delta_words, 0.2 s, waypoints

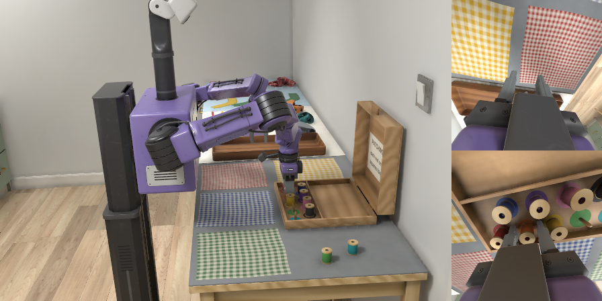R 178 735 1570, 0 100 0, 1 0 -100, 42. L 95 622 1834, 0 100 0, -100 0 0, 42. Base. Camera 762, -2 34 94, 100 5 0

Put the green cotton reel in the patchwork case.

R left 1 up 16 L right 0 B500500500
